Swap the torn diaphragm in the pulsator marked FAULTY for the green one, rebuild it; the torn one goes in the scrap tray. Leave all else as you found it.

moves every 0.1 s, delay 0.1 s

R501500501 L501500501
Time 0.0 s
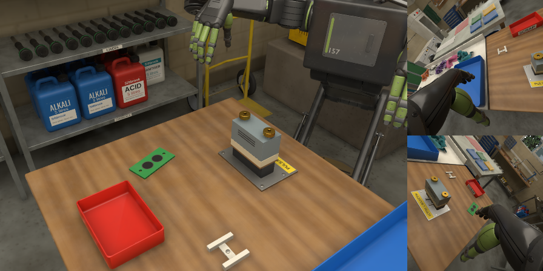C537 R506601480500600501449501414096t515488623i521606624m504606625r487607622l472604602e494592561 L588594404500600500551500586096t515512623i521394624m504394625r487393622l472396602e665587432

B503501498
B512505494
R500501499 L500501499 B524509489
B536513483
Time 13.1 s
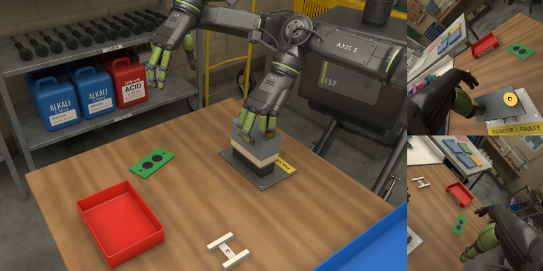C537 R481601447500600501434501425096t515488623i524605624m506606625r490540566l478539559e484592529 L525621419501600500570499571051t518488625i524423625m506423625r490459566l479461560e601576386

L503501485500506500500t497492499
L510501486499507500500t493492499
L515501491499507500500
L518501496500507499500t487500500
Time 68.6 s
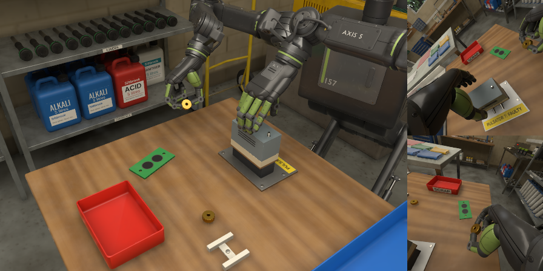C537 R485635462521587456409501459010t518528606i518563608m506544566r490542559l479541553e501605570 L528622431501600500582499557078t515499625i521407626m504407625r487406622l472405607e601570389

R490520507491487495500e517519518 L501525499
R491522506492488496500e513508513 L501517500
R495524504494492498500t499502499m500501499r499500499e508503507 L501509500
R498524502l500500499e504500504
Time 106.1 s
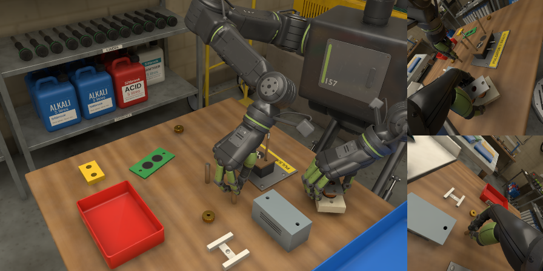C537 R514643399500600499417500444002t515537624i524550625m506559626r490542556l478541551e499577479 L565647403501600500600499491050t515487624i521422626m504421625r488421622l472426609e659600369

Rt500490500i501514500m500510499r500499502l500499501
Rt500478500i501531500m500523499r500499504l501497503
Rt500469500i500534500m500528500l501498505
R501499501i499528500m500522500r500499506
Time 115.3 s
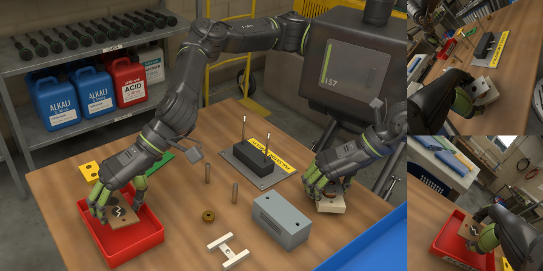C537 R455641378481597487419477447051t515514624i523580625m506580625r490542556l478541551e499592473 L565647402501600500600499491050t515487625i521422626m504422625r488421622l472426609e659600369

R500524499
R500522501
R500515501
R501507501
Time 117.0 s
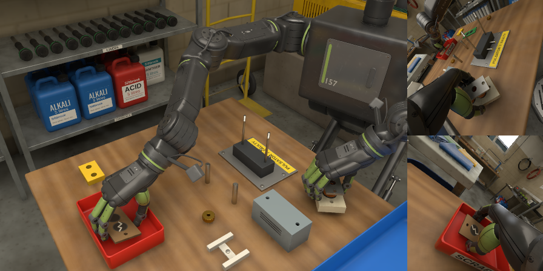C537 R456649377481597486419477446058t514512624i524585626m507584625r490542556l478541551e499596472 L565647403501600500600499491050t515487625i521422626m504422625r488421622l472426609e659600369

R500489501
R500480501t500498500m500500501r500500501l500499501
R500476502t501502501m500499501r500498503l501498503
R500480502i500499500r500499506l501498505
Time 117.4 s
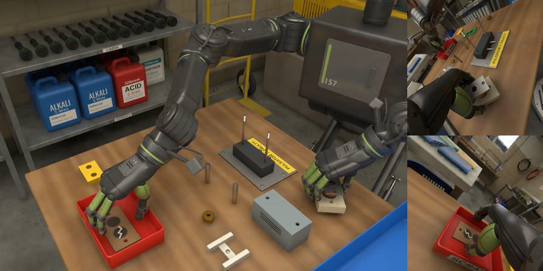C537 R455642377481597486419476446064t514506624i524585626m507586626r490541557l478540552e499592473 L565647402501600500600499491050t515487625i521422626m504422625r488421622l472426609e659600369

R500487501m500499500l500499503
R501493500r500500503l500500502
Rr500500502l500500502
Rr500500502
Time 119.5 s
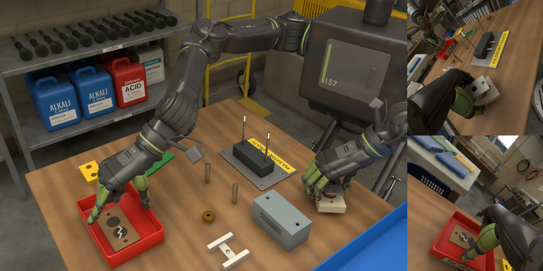C537 R455639377481597487419476446070t515487623i515602625m506543575r490541566l479539559e499591473 L565647402501600500600499491050t516487625i521422626m504422625r488422622l472426609e659600369

R501498510500506499500t500517500i500488501
R502497517501511498500t500515498i500489500 Lt500470493i499517496r501504499
R503497522501515497500t500509492i500492491
R503497525501517497500
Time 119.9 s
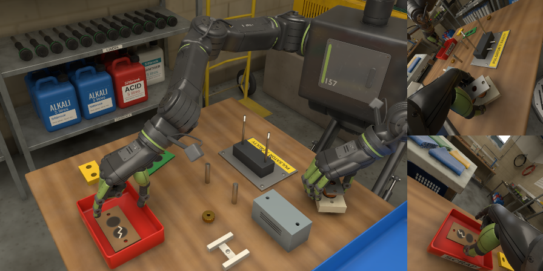C537 R456638382481598490413478456046t515505623i515590626m506543574r490541566l479539559e498588475 L565647402501600500600499491050t516487625i520422625m504422625r488422622l472426609e659600369

R503498527502518497500t500503495i500497492
R503498527502518496500t500502498i500501500
R504498527501518496500t500507497i500495500m500500499r500500499l500500499
R504499527501518496500t500502499i500498500r499500500l500500501
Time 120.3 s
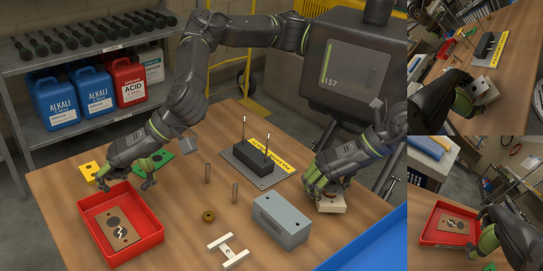C537 R457637394484599496403484481039t515510616i515585618m506544574r490541566l479539559e497585478 L565647402501600500600499491050t516487625i520422625m504422625r488422622l472426609e659600369

R503499527501518496500t500505499i500494498m500500498r500500499l500500499
R503500527500518496500t500507499i501492498m500500497r500500497l500500497
R503500527500518497500t500510499i501490498m500500497l501500497 Lt499470494i500517497
R503501527500518497500t501507499m500500497r500500497l501501497
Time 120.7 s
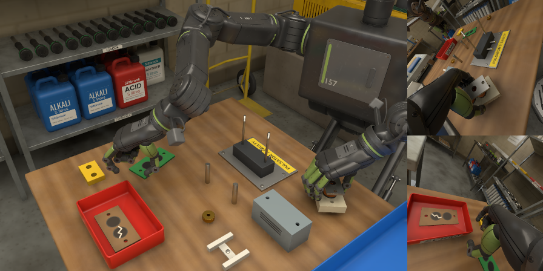C537 R459636406489599500401489508027t515517615i516576616m506544572r490541564l479539557e496583481 L565647402501600500600499491050t516487625i520422625m504422625r488422622l472426609e659600369

R502502527500518496500t500491500i499509499m500500503r500500502l500500502
R503504527500518496500r500500502l500500502
R503505527499518496500
R503507527499518496500i500503500r500500502l500500502e496498508
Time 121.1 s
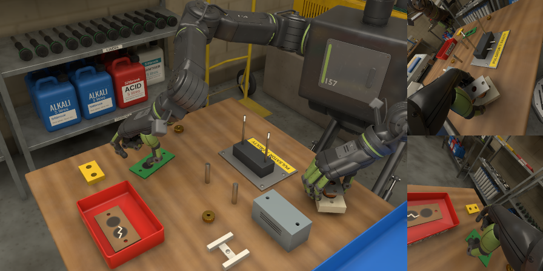C537 R460637417494600502407494535035t515512615i515582615m506543574r490540564l479539558e494583485 L565647403501600500600499491050t515487625i520422625m504422625r488422622l472426609e659600369

R502510526499518497500t499499500e495502509
R502513523499517497500e495505508
R502519520499515497500t500500499e495508507
R501520514499511498500e495511506
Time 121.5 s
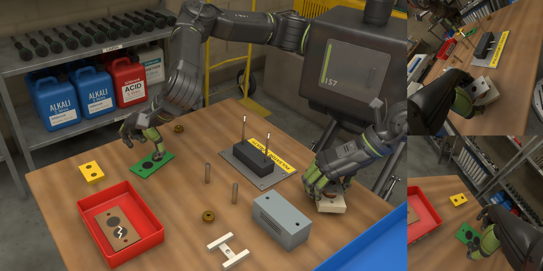C537 R461642428499600500419499558038t514510614i515583615m506544574r490540566l479539560e491585488 L565647403501600500600499491050t515487625i520422625m504422625r488422622l472426609e659600369

R501518507e497509501
R501513502e499505500
hold
hold
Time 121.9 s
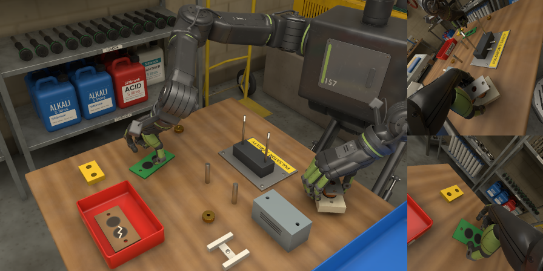C537 R461649430500600500423501564038t515510613i515583615m506544574r490540566l479539560e490588489 L565647403501600500600499491050t515487625i520422625m504422625r488422622l472426609e659600369

R500500501
hold
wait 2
R502505498
R503511496
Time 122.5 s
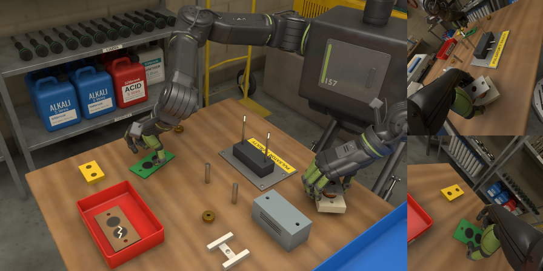C537 R462650430500600500423501564038t515510613i515583615m506544574r490540566l479539560e491588488 L565647403501600500600499491050t515487625i520422625m504422625r488422622l472426609e659600369

R503513497
R501512499
R500511501
R500509501
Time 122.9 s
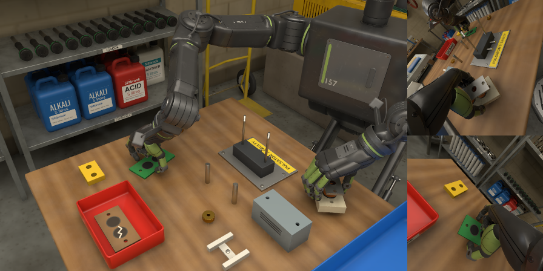C537 R462655429500600500423500564038t515510613i515583615m506544574r490540566l479539560e491591487 L565647403501600500600499491050t515487625i520422625m504422625r488422622l472426609e659600369

hold
R501506501t500500501
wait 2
Rt501505494i501495493 Lt499470493r499503500
hold
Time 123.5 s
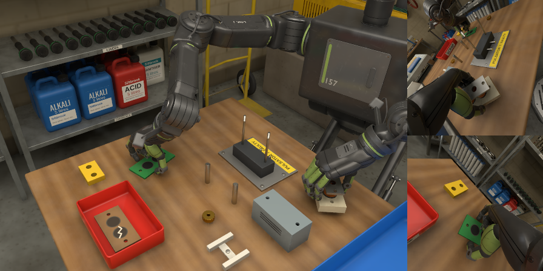C537 R462655429500600499423500564038t515511613i515583614m506544574r490540566l479539560e491591487 L565647403501600500600499491050t515487625i520422625m504422625r488422622l472426609e659600369

Rt501505494i501495494
Rt499500501i499499501
Rt499502503i500496502m500500498r500500498l500500498
Ri500495502m500500497r500500497
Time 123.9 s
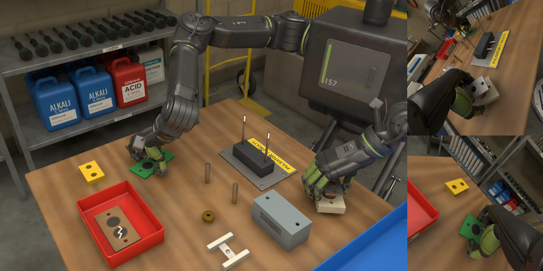C537 R462656429500600500423500564032t516514609i515580609m506544574r490540566l479539560e491591487 L565647403501600500600499491050t514487624i520422625m504422626r487421622l472426609e659600369

Rt500504499i501495498m500500497l501500497
Rm500500497r500500497
Rm500500497r500500497l501501498
Rm500500497l500500498
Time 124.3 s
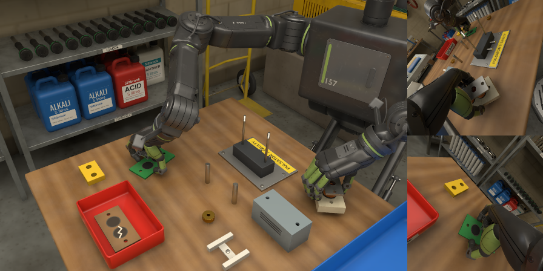C537 R462656429500600500423501564032t516515609i516579609m506544570r490540562l479539557e491591487 L565647403501600500600499491050t514487624i520422625m504422626r487421622l472426609e659600369

Rm500500497r500500497l500500498 Lt502470494i500516497r501505499
Rm500500497r500501498l500501498
R501500500m500500499l500501499
R501499500m500500501r499501500
R500497501r499500501l500500501
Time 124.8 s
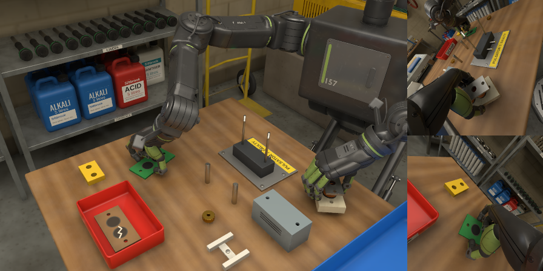C537 R462656429501600500423501564031t516515609i516579608m506544566r491541559l479540554e491591487 L565647403501600500600499491050t515487624i521422625m504422626r488422622l472426609e659600369

R500495501t500504499i500495499
R500493501
R501490501t500506499i501494499r500501500
R502485501
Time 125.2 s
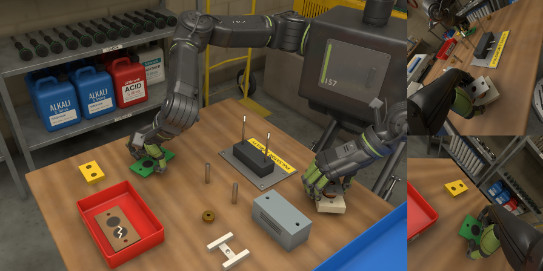C537 R462653429500600500423501564031t516514609i516579608m506544568r490541560l478541555e491590487 L565647403501600500600499491050t515487624i521422625m504422626r488422622l472426609e659600369

R506479500500497500500t500508499i501493498m500500498r500501498l500500499
R513473500500492500500
R519470501500487500500t501509499i501491498m500501498r500501498l500501498
R524472501500484500500t500510498m500501498r500501498
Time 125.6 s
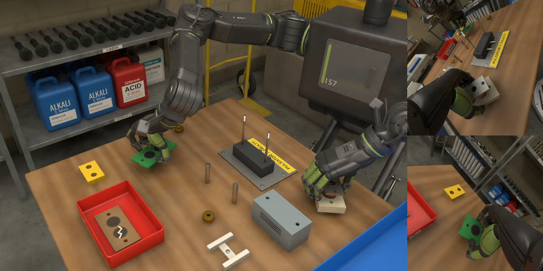C537 R466643429500600500418501557031t516515609i516578609m506544566r490542559l478541554e491583491 L565647402501600500600499491050t515487624i521422625m504422626r488422622l472426609e659600369

R527475500500482500500e502479513
R529477500500482500500t500511497i501490497m500500498r500500498l501500498e505475512
R531478500500482500500e505478511
R531480500500482500500
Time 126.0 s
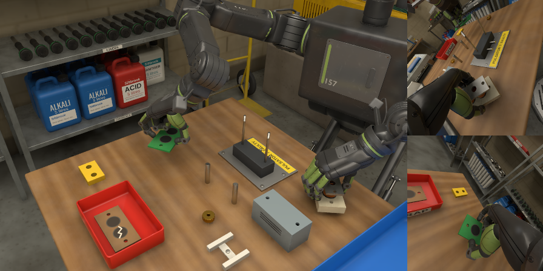C537 R478632429500600500406500533032t515515609i516579609m506545564r490542557l478541552e492574496 L565647403501600500600499491050t515487624i521422625m504422626r488422622l472426609e659600369

R532482500500482500500
R533483500500482500500
R534484500500482499500
R534485500500482499500
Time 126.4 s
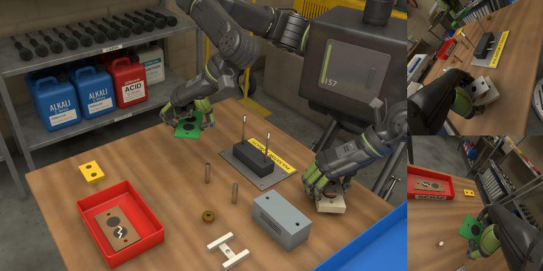C537 R492624428500600500400500506032t516515609i516579609m506545563r490542556l479541551e493569500 L565647403501600500600499491050t515487624i521422625m504422626r488422622l472426609e659600369

R534486499500482500500
R535487499500481500500
R535489500500481500500
R535491500500482500500
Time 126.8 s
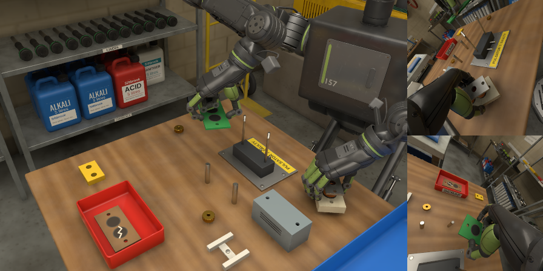C537 R507618428500600500402500478032t516515609i516579609m506545563r490542556l479541551e495565501 L565647403501600500600499491050t515487624i521422625m504422626r488422622l472426609e659600369

R536493500500482499500
R537496500500482499500
R535502500499484500500e505494495
R531510500499488500500
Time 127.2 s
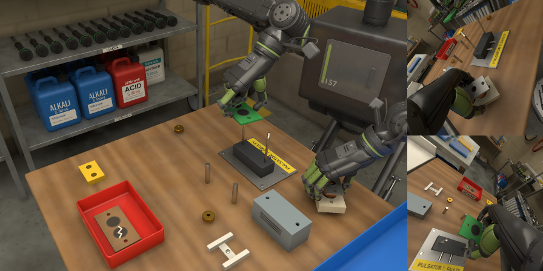C537 R523615427500600500412500452032t516515609i516579609m506545563r490542556l479541551e497563499 L565647403501600500600499491050t515487624i521422625m504422626r488422622l472426609e659600369

R522515500500493499500
R510516500
R502511501
R500505501
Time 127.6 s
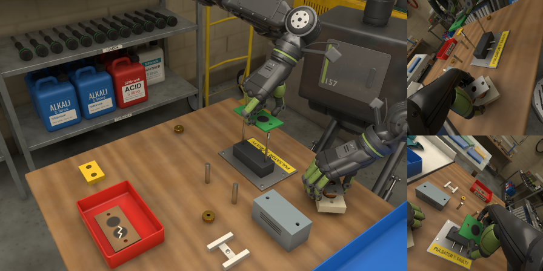C537 R530621427501600499417500445032t516515609i516579609m506545563r490542556l479541551e497564496 L565647403501600500600499491050t515487624i521422625m504422626r488422622l472426609e659600369

hold
hold
hold
R500501501
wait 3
R499500500501500499500
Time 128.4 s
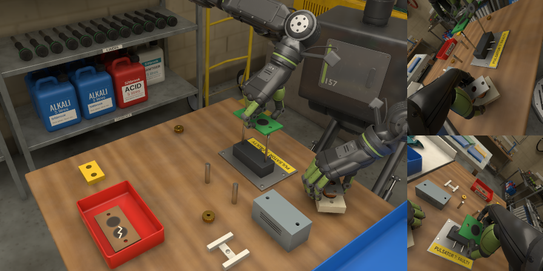C537 R530622427501600499417501445032t516515609i516579609m506545563r490542556l479541551e497564496 L565647403501600500600499491050t515487624i521422625m504422626r488422622l472426609e659600369

R499501499501501498500
R499502499501502498500
R500503500
R500505500500500500500
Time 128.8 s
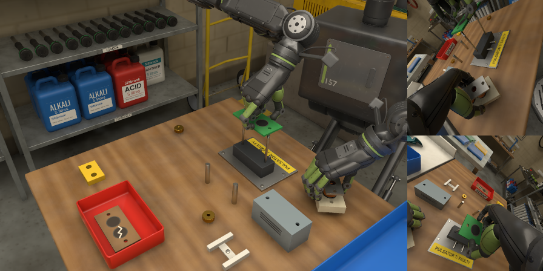C537 R530622427503600501416503446032t516515609i516579609m506545563r490542556l479541551e497565495 L565647403501600500600499491050t515487624i521422625m504422626r488422622l472426609e659600369

R500506501
R501507501
R501508501
R500509500
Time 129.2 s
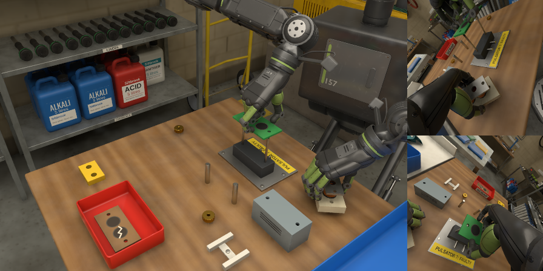C537 R530625427503600501416503446032t516515609i516579609m506545563r490542556l479541551e497566495 L565647403501600500600499491050t515487624i521422625m504422626r488422622l472426609e659600369

R500510500
R500511501
R500512501
R500517501
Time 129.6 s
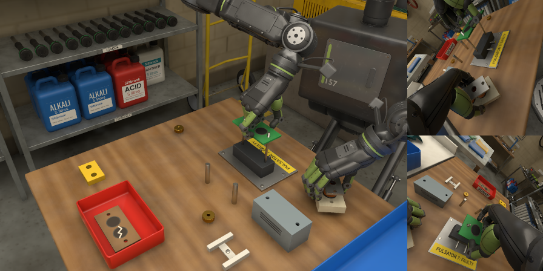C537 R530628426503600500416502446032t515515608i516579607m506545563r490542556l479541551e496568494 L566647403501600500600499491050t515487624i521422625m504422626r488422622l472426609e659600369

R500524501
R500526500
R501520501
R501518501
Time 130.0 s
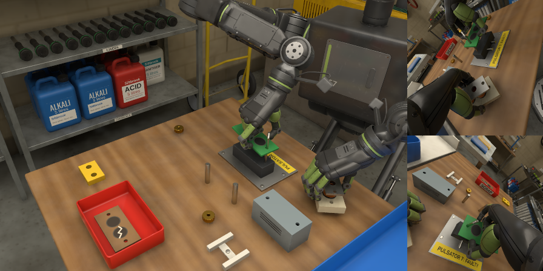C537 R530638427503600501416503446032t515514609i516578608m506545563r490542556l479541551e495572491 L565647403501600500600499491050t515487624i521422625m504422626r488422622l472426609e659600369

R500517500
R500514500e500503496
R500512501
R500508501
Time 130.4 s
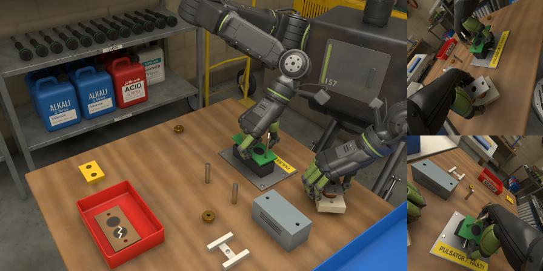C537 R530644427503600501416503446032t514514609i516578608m506545563r490542556l479541551e495575489 L565647403501600500600499491050t515487624i521422625m504422626r488422622l472426609e659600369

R501506501
hold
R500501500
hold
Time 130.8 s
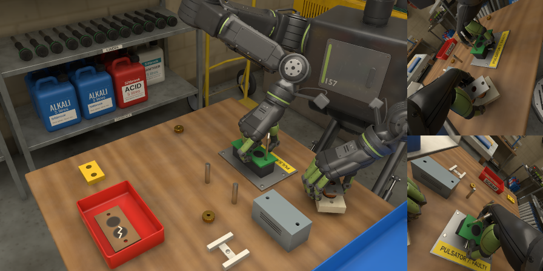C537 R530645426503600501416503446032t515514609i516578608m506545563r490542556l479541551e494575489 L565647403501600500600499491050t515487624i521422625m504422626r488422622l472426609e659600369

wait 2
R500502501
R500503501
R500503501
hold
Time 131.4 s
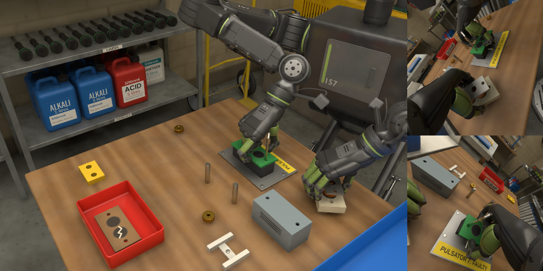C537 R530646427503600500416503446032t515514608i516578608m506545563r490542556l479541551e494576489 L565647403501600500600499491050t515487624i521422625m504422626r488422622l472426609e659600369

hold
R500502501t501506499i501495499
Rt500500501i500499500
Rt499498503i499502503
R500501501t499495506i499504506
Rt499492511i499509514m500499503r500499502l500499501
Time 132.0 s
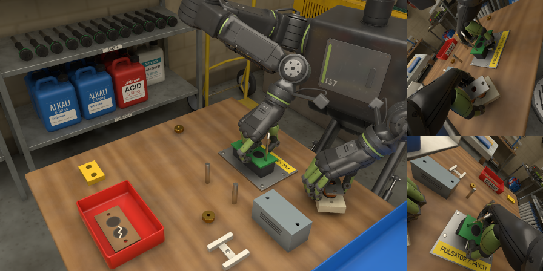C537 R530646427504600501416503446035t514512611i515581611m506545563r490542556l479541551e494576489 L565647403501600500600499491050t515487624i521422625m504422626r488422622l472426609e659600369

Rt501491513i500507513m500500506r500497503l501497503
R500499500t501496507i501505508m500500506r500499506l500498505
R500497500t500500502i501500502m500500506r500499504
R500492501t500501499m500499505r500500503l500500503
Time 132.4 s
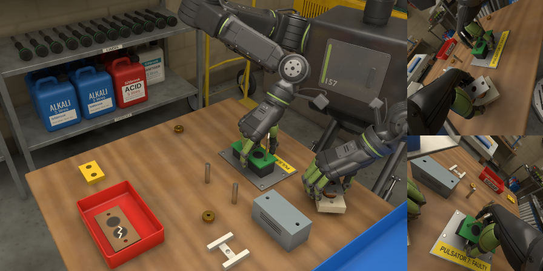C537 R530645426503600501416503446046t515505622i515589623m506544570r490540561l478539555e494575489 L565647403501600500600499491050t515487624i521422625m504422626r488422622l472426609e659600369

R501486501t500500499i500499499r500500502
R501485501t500499499m500500502r500500502l501500502
R500487501t499500500r500500502
R500493501r500500502l500500502
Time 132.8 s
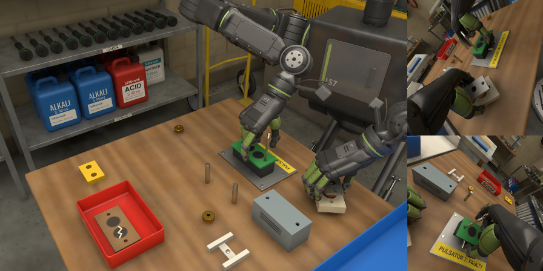C537 R530639427503600501416503446045t514505621i515588622m506543574r490540564l479539558e495572491 L565647403501600500600499491050t515487624i521422625m504422626r488422622l472426609e659600369

Rr500500502
Rr500500502
hold
Rl501500501
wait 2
Rt500499500i500501500m500500501
Rt500495501i502506502m499501512
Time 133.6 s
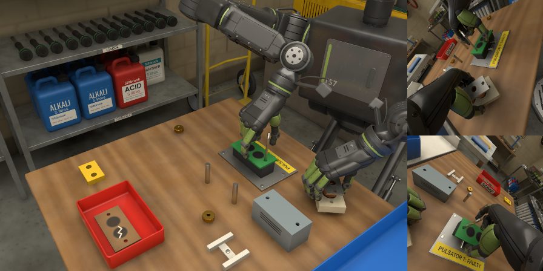C537 R530639427503600501416503446045t514505622i515588622m506544574r490540566l479539560e495572491 L565647403501600500600499491050t515487624i521422625m504422626r488422622l472426609e659600369

Rt501489502i505512503m498509532
Rt503486502i506515502m499538547
Rt502488500i506508501m501559538
Rt500493499i504505499m502547519
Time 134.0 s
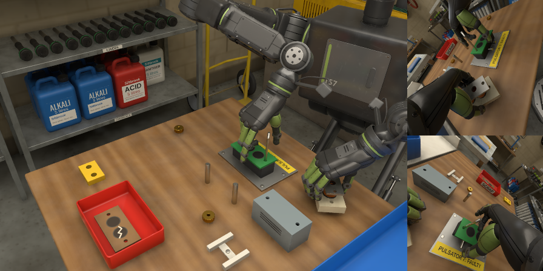C537 R530639427503600501416503446084t516491624i522604625m504576623r490540566l479539560e495572491 L565647403501600500600499491050t515487624i521422625m504422626r488422622l472426609e659600369

Rm502529502
Rm500512499
Rt500499500
Rm500503500
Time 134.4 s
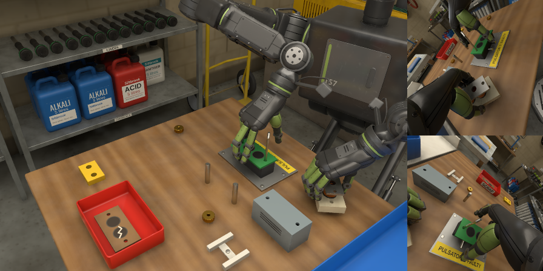C537 R530639427503600501416503446096t515488623i523602626m506606625r490540566l479539560e495572491 L565647403501600500600499491050t515487624i521422625m504422626r488422622l472426609e659600369

R500499500t500510501i500497500m500493500
R501495499t500514502i500491500m500488500
R502489498t500514501m500488500
R505485492t500512500m500488500
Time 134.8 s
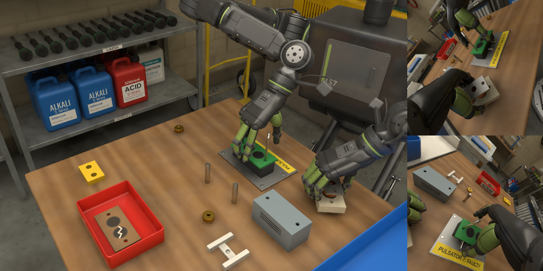C537 R530636426503600501416503446079t515500625i523593627m506596625r490540566l479539560e496571491 L565647403501600500600499491050t515487624i521422625m504422626r488422622l472426609e659600369

R508483486t500510500i501493499m500488500
R510483479500499501500t500512499i501490499m500488500
R510484474t500512500i500490500m500488500
R508487470t500511500i500488500m500488500
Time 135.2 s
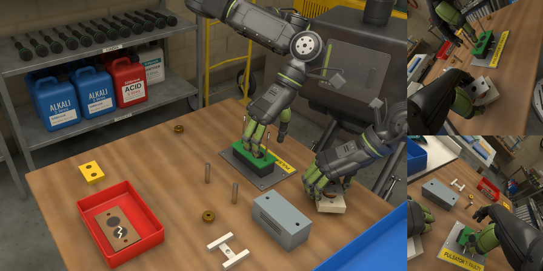C537 R534629417502600501416503445053t515514624i524583625m506581625r490540566l479539560e501567484 L565647403501600500600499491050t515487624i521422625m504422626r488422622l472426609e659600369

R504491468499500501500t500504500m500493500
R494496469t500502500i500497500m500499500r500500499l500500499
R483501472t500502500i500496500m500497500r499500500l500501500
R474505479499499501500t500503500i500496500
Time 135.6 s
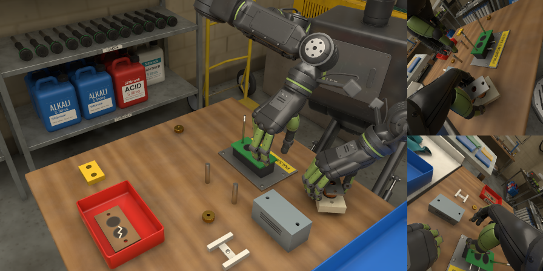C537 R532626403502600501416502445041t515519624i524576626m506575625r490540566l479539559e505569477 L565647402501600500600499491050t515487624i521422625m504422626r488422622l472426609e659600369

R469508487t500502500i500498500m500498500
R469510494t501509498i499495499m500496499r500500498l500500498
R472511497t500503500i500497500m500498500r501500500l500499500
R477512498499500501500t500508498i500494499m500495499r501500498l500500498
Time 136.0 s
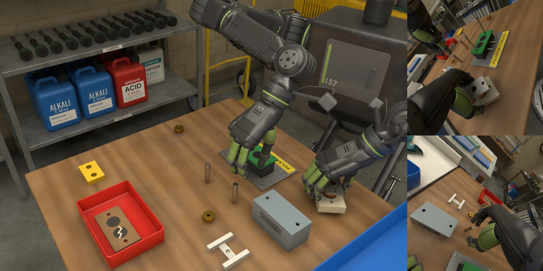C537 R519630399501600500417501445029t516526623i523570625m506570625r490540565l478539559e501573479 L565647403501600500600499491050t515487624i521422625m504422626r488422622l472426609e659600369

R483512500t499496501i500501501m500501501r500500501l500500501
R490511501i500502500
R496509501t500495501e499501501
R499505501
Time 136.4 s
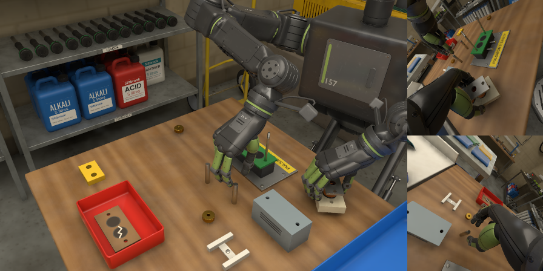C537 R513635399500600500417500445033t515523624i524571625m506571626r490540566l478539559e499575480 L565647403501600500600499491050t515487624i521422625m504422626r488422622l472426609e659600369

hold
hold
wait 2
R503507501t500505500i500496500m500494500
R504514501
